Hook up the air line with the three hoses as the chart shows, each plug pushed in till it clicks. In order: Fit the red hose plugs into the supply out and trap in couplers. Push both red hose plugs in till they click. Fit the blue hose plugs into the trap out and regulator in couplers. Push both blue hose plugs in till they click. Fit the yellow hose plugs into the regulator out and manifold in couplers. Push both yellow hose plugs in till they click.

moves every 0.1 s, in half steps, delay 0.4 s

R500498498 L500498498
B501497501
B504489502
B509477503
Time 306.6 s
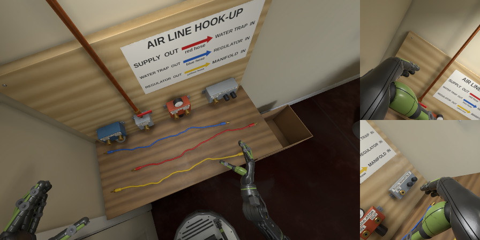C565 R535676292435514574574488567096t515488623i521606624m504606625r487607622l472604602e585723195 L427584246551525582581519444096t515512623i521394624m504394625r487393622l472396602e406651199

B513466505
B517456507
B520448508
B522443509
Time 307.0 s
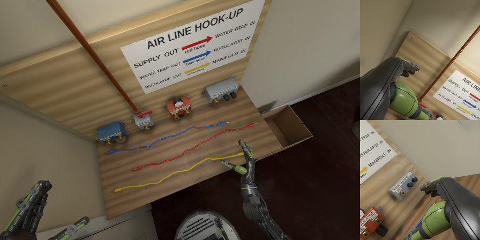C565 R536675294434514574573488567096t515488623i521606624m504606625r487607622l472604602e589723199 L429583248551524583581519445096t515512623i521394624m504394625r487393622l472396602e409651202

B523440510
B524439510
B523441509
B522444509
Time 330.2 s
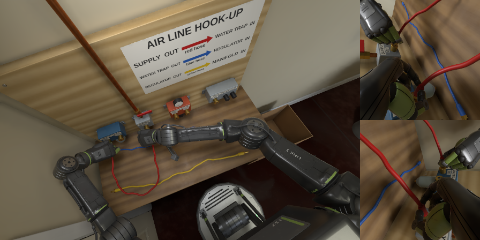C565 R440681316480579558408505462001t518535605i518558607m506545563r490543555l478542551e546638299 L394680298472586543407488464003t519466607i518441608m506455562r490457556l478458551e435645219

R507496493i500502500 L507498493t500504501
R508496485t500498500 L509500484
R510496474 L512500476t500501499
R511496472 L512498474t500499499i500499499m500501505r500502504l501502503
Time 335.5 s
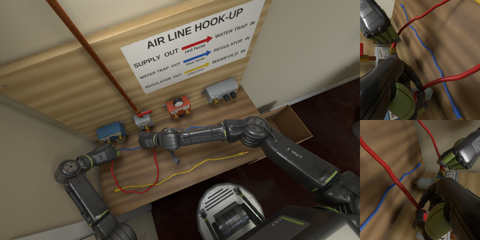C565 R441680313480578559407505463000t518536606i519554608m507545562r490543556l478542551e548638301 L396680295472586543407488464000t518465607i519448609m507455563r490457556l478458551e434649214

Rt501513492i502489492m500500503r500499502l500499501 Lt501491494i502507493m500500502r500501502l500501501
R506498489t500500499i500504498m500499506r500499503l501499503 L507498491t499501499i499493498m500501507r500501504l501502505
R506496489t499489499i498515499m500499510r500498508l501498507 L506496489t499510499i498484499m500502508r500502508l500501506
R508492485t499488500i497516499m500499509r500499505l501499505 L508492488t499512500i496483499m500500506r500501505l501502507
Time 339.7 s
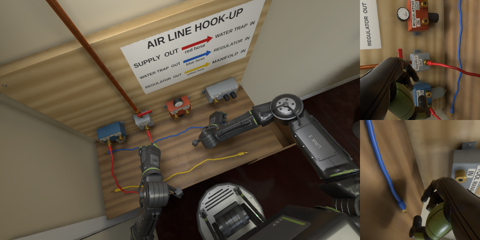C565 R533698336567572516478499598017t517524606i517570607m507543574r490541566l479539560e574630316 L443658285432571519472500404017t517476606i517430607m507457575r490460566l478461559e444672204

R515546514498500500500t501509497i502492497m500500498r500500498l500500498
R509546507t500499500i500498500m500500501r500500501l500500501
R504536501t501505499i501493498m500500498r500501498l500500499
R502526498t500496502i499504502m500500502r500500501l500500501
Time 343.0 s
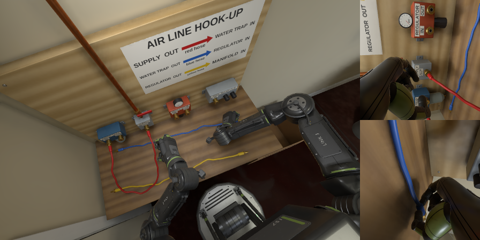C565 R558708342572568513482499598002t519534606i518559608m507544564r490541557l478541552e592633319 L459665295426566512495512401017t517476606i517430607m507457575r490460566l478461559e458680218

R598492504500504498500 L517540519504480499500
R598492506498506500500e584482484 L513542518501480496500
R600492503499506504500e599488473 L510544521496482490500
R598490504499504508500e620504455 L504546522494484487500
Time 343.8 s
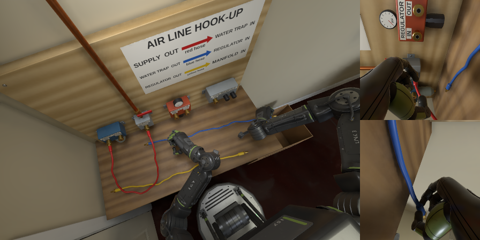C565 R600706345576565508489500599003t518534606i518559608m507544562r490543556l478542551e631628313 L467683305424565494526521406017t517476606i517430607m507457575r490460566l478461559e474685225

R543492501501502506500t500507496i501493496 L491540520496500490500
R524494498 L492528514
R510496498t500507497 L497512507
L500502500
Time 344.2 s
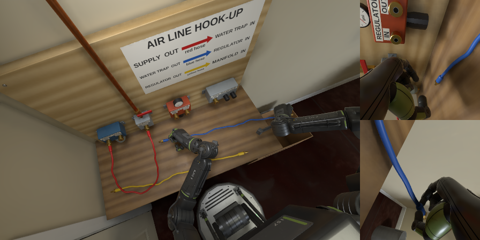C565 R620705346570571505492500600003t518534606i518559608m506545562r490543556l478542551e651627300 L467695310434574484536511407017t517476606i517430607m507457575r490460566l478461559e479685228

hold
hold
hold
hold
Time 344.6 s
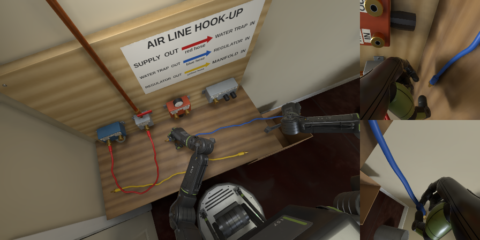C565 R624704346569572505493499600004t517534606i518559608m506545562r490543556l478542551e654627297 L466700313436575483536509407017t517476606i517430607m507457575r490460566l478461559e480685229

R497496496 L497498496
R495496497 L495498497
hold
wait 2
L495506507498502500500t500499500i500501500
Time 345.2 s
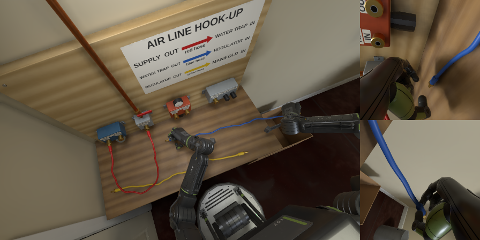C565 R624704346569572505493499600004t517534606i518559608m506545562r490543556l478542551e654627297 L466700313436575483536509407017t517476606i517430607m507457575r490460566l478461559e480685229

L491518516496506499500t501493498i501506498m500500498r500500498l501500499
L489530520491514497500t500498499i500502499m499500500r500499500l501500500
L491538516489520496500t501492498i501507498m500500498r500500498l500499498
L493536509489516496500t500501500i500501500m500500501r500500501l500500501
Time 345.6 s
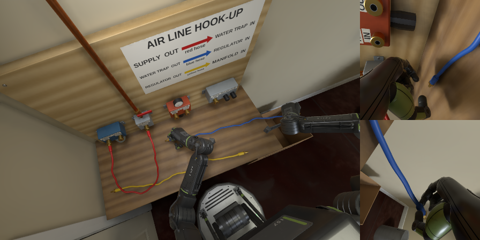C565 R624704346569572505493499600004t517534606i518559608m506545562r490543556l478542551e654627298 L465701313436575483535509407017t517476606i517430607m507457575r490460566l478461559e479685229

L496532501493510497500t500494498i501507498m500500498r500500498l500500499e489500498
L500522498498506498500t500502501i500500501m500500501r500500501l500500501
L497516496t500502502i500498502r500500501l500500501
L500508498t500504502i499496502
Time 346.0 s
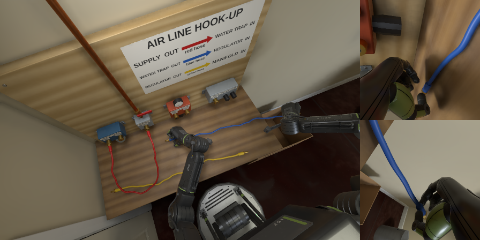C565 R624704346569572505493499600004t517534606i518559608m506545562r490543556l478542551e654627298 L463709317436575484525501403008t518469605i518436606m506457573r490460565l479461558e478684229

L500502498
Li499498501
Lt500502501
Lt500496501i500504501
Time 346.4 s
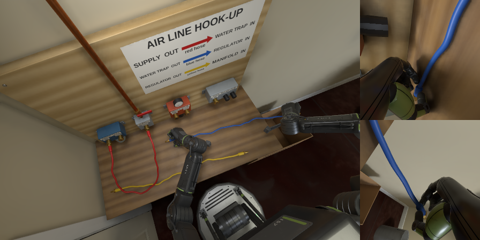C565 R624704346569572505493499600004t517534606i518559608m506545562r490543556l478542551e654627297 L463712318436575485523500403009t517470606i518436607m506457574r490460566l478461560e477684229

L497502496
hold
Lt501497500i501505500
L499504494i501505500
Lt501498500
Lt500501499i500502499
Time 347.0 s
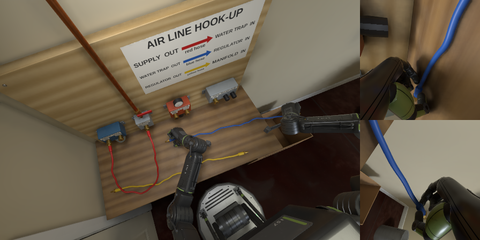C565 R624704346569572505493499600004t517534606i518559608m506545562r490543556l478542551e654627297 L463712318436575485522500403006t517468607i518437608m506457574r490460566l478461560e477684229

Lt501496497i501505497m500500498r500500498l501500498
Lt502491495i502509495m500500497r500500497
Lt502490495i502509495m500500497l501500497
Lt501489495i501511495m500500497r500500497l501500497
L501502496t502488494i502513494m500500497r500500497
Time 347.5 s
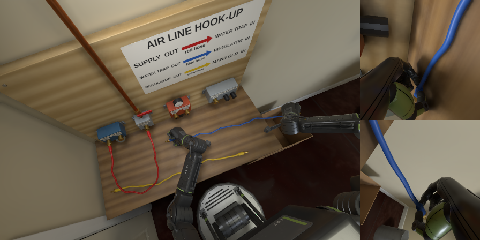C565 R624704346569572505493499600004t517534606i518559608m506545562r490543556l478542551e654627297 L463712318436576485523500403004t517467606i518440608m506457574r490460566l478461560e477684229

R499492496 L502494489t502486493i503514493m500500497r500500497l500500498
R497484496 L505482481t502485492i503515492m500500497r500500497l500500498
R491474495 L507460472t501486493i502514493m500500497l500500498
R481464493 L508438464t501490495i502509495m500500497r500499497l500499498
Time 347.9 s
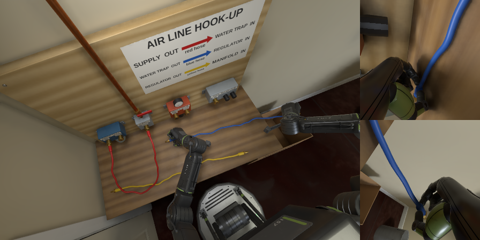C565 R624704346569572505493499600004t517534606i518559608m506545562r490543556l478542551e654627297 L463712318436576485523500403003t517466606i518441607m506457570r490460562l479461556e477684229

R462456488500496500500 L506420454500504502500t500492496i501508496m500500497l500499498
R440450484500490500500 L503408447498508502500t501490495i502509495
R419450477499478496500e469490530 L495404446499516504500t501488494i502511494m500499498r499499498l500499499
R405452476501468492500e456486540 L488408451499524506500t501487493i502512493l500499499
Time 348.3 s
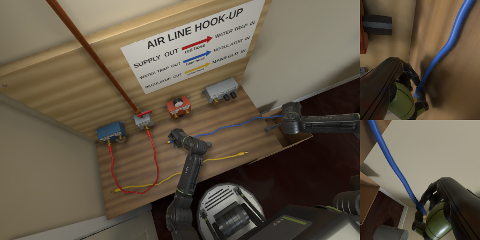C565 R623701346569572506493499600004t517534606i518559608m506545562r490543556l478542551e654626297 L464707314436576485522500403002t518466607i518441608m507457566r490460559l479461554e475685226

R396458473503464491500 L480418457497528509500t501485492i503514492m500499499
R396464471503462491500 L477428461497528509500t501483490i503515491r500498499l500499499
R396468471503462491500 L474438466497530509500
R396470473503462491500e424490543 L471446470499530508500
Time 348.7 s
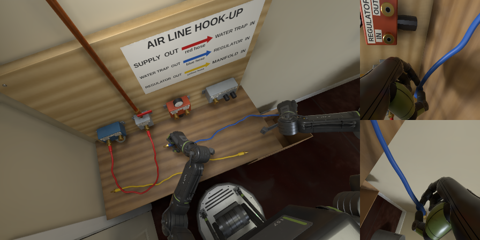C565 R609691343569571514481500598004t517534606i518559608m506545562r490543556l478542551e648624303 L465688304433574491513500401003t518467607i518441608m507456563r490459557l479459552e468684222

R394472473503462491500e422488542 L465456473499530508500t502486492i502514492
R394474471503460493500e420490532 L461462474499530506500t502491495i500510494m500499499
R394476471503460495500e423490527 L461468476501530506500t503492496i501508495
R396476473503460495500e427486523 L460472478501530506500t502492496
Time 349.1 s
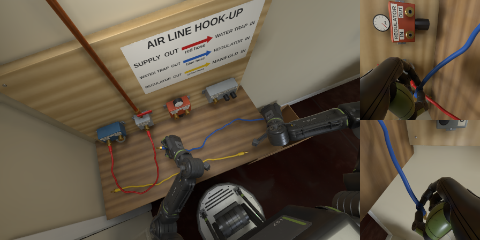C565 R586683338567566534454500589004t517534606i518559608m506545562r490543556l478542551e634623312 L459674297428569506491499400003t517466607i520441608m507455563r490457556l478458551e458680216

R396478473501460496500e430484518 L458476481501532504500t501490495i502510494
R396478475502458498500e435484511 L455480483500532502500t501488494i502511494m500500501
R397480477500458498500i502492496e440486506 L453486486500532500500t501487493i502512493
R397480477500458498500e444484503 L451488488498532500500t502485492i503514492
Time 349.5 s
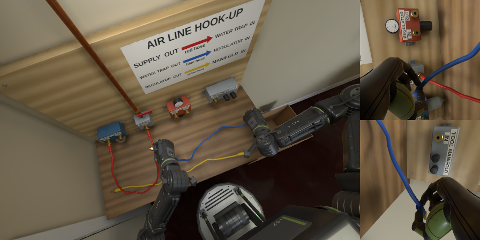C565 R563678333557562554430501572004t517534606i518559608m506545562r490543556l478542551e617621318 L452666293428565522469498405003t518466607i518441608m506455562r490457556l478458551e447676205

R397480477498458500500e452482502 L451490488498532500500t502484491i503515490
R399482479496458501500t500509496i501491495e457482499 L450494490498532498500
R399482481496456501500t500511495i501489494e467484499 L448496495497532496500
R399482481494456501500t501512494i502488493e471486499 L447500497495534497500
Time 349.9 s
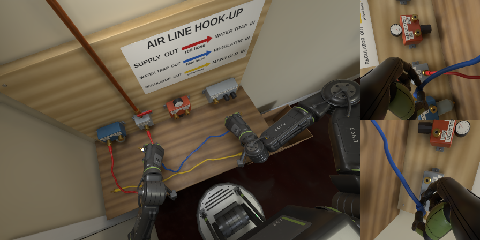C565 R540674329539560570412503547003t517534606i519559608m506545562r490543556l478542551e603617320 L442662290434564539447497415003t517466607i519442608m506454563r490457556l478458551e439669192

R400482482492456499500t502514493i503486491e473486498 L445502499493534497500
R400484484492454499500t502515492i503485490e469486495 L445506501493534495500
R400484486490454500500t503515492e471484495 L444508505491536495500
R407484489488454498500t503516492i502484490 L447510509491536495500
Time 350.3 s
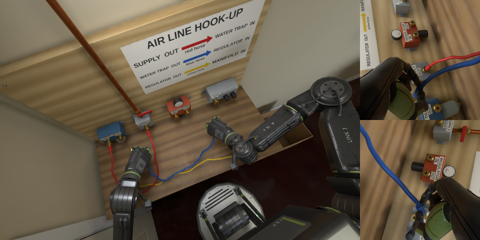C565 R516670325516562577402504517003t516534606i518559608m506545562r490543556l478542551e594613320 L431662289445566552429496430003t518466607i518442608m506454563r490457556l478458551e434662184

R424486493489460498500 L457508511491532497500
R442490496492466499500 L466506514492526499500t501486492i503514491
R462492500494478499500 L476504514494516499500t500490495i502510494m500500499
R478494502496488501500 L486502515498508498500t500493496i501507496
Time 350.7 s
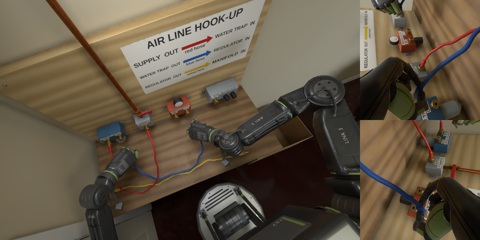C565 R493667321492567574402506484003t516535606i520559608m506545562r490543556l478542551e587610318 L418664290462571560413495451003t518466607i518442608m506454563r490457556l478458551e432658189

R492494501t503514492i503485490 L495500507i501507496
Rt502510495i502489493 L500498500498500502500
Rt502507497i501491495
L504496499
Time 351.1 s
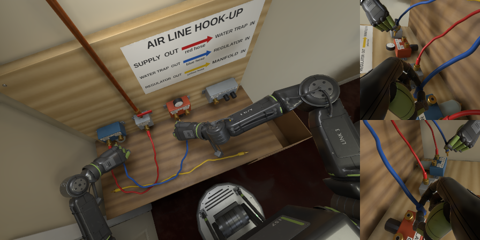C565 R480665320478571567407506463003t516534606i518559609m506545562r490543556l478542551e582607317 L411666293474574562406495466003t518466607i518442608m506454562r490457556l478458551e431655198

hold
R502500500
L504496499
L506496501
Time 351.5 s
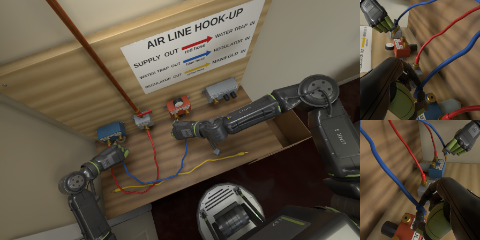C565 R479665320477571567408505462003t516534606i518559609m506545562r490543556l478542551e583607317 L411666294474575561406494467004t518467606i518442608m506454562r490457556l478458551e431654199

L506496501
hold
hold
L504496499
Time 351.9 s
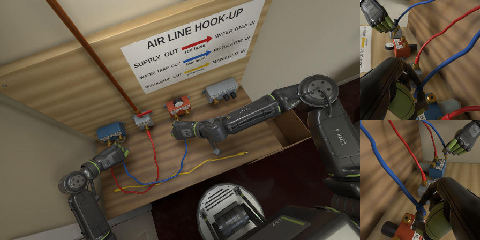C565 R479665320477571567408505462003t517534606i518559609m506545562r490543556l478542551e582608317 L411666294474575561406494467004t518467606i518442608m506454562r490457556l478458551e431654199

hold
R504502499498500498500 L504502499
R504514499495500497500 L504514499498500498500
R502526502491500497500 L504526499495500497500
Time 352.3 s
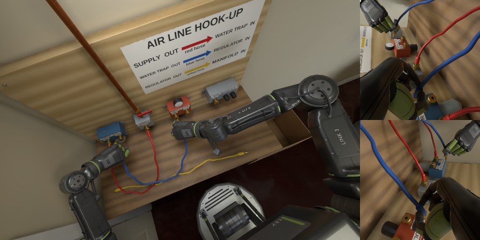C565 R479665320477571567408505462003t517534606i518559609m506545562r490543556l478542551e582608317 L411666295474575561406494467004t518467606i518442608m506454562r490457556l478458551e432654199

R503534504487500496500 L502534502491500497500
R501534506485500494500 L503536504489500498500
R501530508483500493500 L503532504489500498500
R502526510483500493500 L502526502489498496500
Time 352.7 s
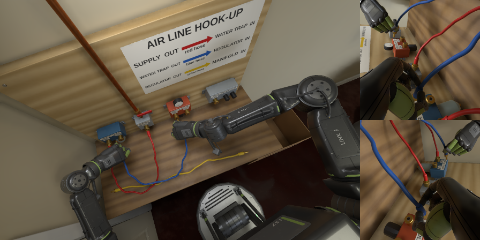C565 R479669320478574564408506462003t517534606i518559609m506545562r490543556l478542551e582609317 L411669295475576560406495467004t518467606i518442608m506454562r490457556l478458551e432655199

R500520510485500494500 L502520502491498495500
R498516511489500496500 L503516504494500499500
R498512512e485498496 L503512504
R500508510e489500498 L503506504
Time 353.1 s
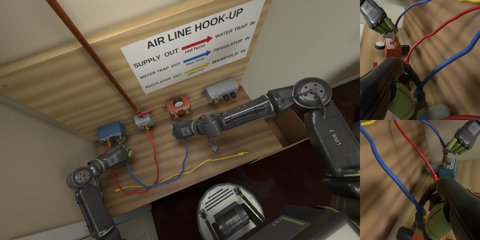C565 R479676322482582555408505461003t517534606i518559608m506545562r490543556l478542551e580610317 L411677295477581554406495467004t518467606i518442608m506454562r490457556l478458551e433656202

L502502502
L504498499500500500500
R504496499 L504496499
hold
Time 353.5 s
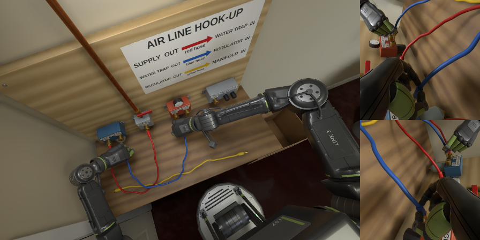C565 R478679325483585551408505461003t517534606i518559608m506545562r490543556l478542551e578610317 L411681296477583551406494467004t518467606i518442608m506454562r490457556l478458551e434656204

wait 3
R506498499
R508498499
Lt500493497i502508495m500500501
R504498499
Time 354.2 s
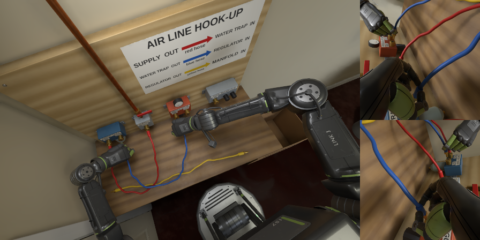C565 R478679325483585551408505461003t517534606i518559608m506545562r490543556l478542551e578611317 L411681296477583551406494467004t518467606i518442608m506454562r490457556l478458551e434656204

hold
hold
R500496502500502500500 L500496502
R497494509500504500500 L497494509
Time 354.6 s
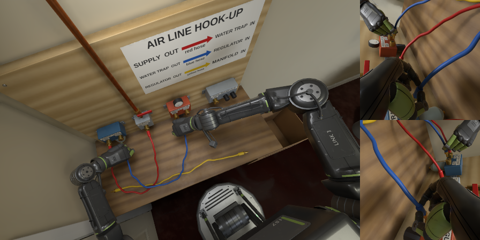C565 R478679325483585551408505461003t517534606i518559608m506545562r490543556l478542551e579611317 L411681296477583551406494467004t517467607i519442608m506454563r490457556l478458551e434656204

R494494513 L496494513500498500500
R494496515 L496494515
R496498513 L496494513
R500498510 L500496510
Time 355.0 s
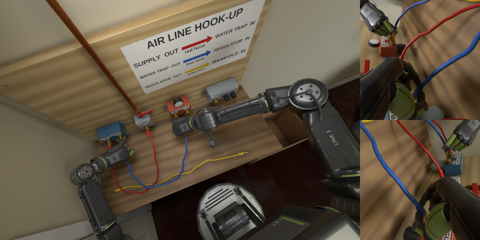C565 R478679326484585551408505462003t517534606i518559608m506545562r490543556l478542551e578611317 L411681297477583551406495467004t517467607i519442608m506454563r490457556l478458551e434655206

R501498506 L501496506
Rt502509496i502490493
Rt502511495i503488492
Rt502512494i503487491
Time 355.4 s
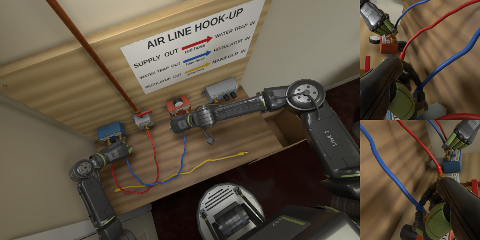C565 R476679329484585551408505462003t517534606i518559608m506545562r490543556l478542551e577611317 L409680300477583551406495466004t517467607i519442608m506454563r490457556l478458551e434654209

Rt502514493i503486491
Rt500509496i499490494 Lt501492497i501508495
Rt501511495i501489493 L502498500t501491496i501509494
Rt502512494i503487492 Lt501493497i501508495
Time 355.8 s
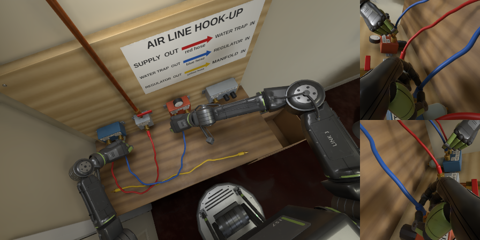C565 R476679329484585551408505462003t518534606i521558608m506545562r490543556l478542551e577611316 L409680301477583551406495466004t517467607i519442608m506454563r490457556l478458551e434654210

Rt502514493i503486491 Lt501492496
Rt502516492i504484490 L502496502t502490495i502510494
R503498506 L501496504t502488494i502512493
R502498510 L501498508t502486493i503513492
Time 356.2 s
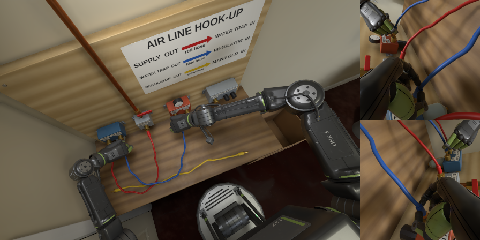C565 R476679329484585551408505462003t517534606i518558608m506545562r490543556l478542551e577611316 L409680301477583551406495466004t517467607i518442607m506454563r490457556l478458551e434654210

L501498508t502485492i503514491
R502498510 L499496508t501484492i503515491
R502498512 L499496508
R500498512 L499498508
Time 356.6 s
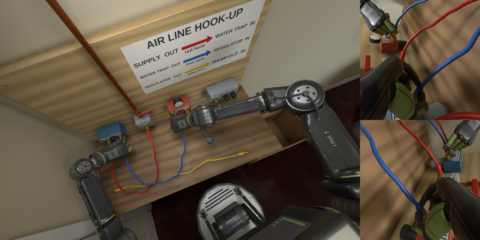C565 R476679329484585550408505462003t518534606i518558608m506545562r490543556l478542551e576611316 L409680301477583551406495466004t518467607i518442607m506454563r490457556l478458551e434654210

R500498512 L500498510
R502498510 L502496510
hold
L503496504
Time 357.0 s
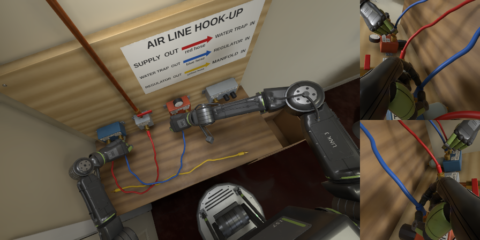C565 R475679330484585551408505462003t518534606i518558608m506545562r490543556l478542551e576612316 L409680302477583551406495466003t518466607i520442607m506454563r490457556l478458551e435653211

hold
hold
R505498505t501509496i502491495 L502498502t500492496i500508496
R506498501t500499500i500499500 L502500502t500499500i500501500
Rt500498500i500502500 Lt500502500i500498500
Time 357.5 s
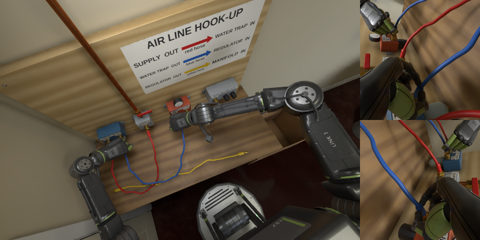C565 R475679330484585551408505462003t518534606i518558608m506545562r490543556l478542551e576612316 L408680302477583551406495466003t518466607i520442607m506454563r490457556l478458551e435653212

R506498499t500497501i499503500 L502498500t500503501i500497500
R509498492t500498500 L505498495t500502500i500498500
R511498482t500499500 L508498486
R512498476 L511496482
R512496474t500501500 L513496482i500499500
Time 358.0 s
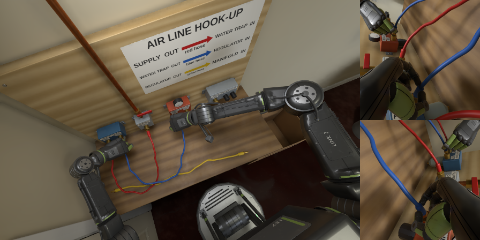C565 R475679331484585551408505462006t518532607i518561608m506545562r490543556l478542551e576612317 L408681303477583551406495466006t518468607i519440608m506454563r490457556l478458551e435653212

R509496482 L510496488t500499500m500501505r500501502l500501501
Rm500499505r500498504l500498504 L505496495t499499500i499499500m500501506r500502506l501502505
R502500500m500498507r500499504l500499503 Lm500500506r500502504l500502504
Rm500499508r500498507l501498506 Lm500500506r500502507l501501506
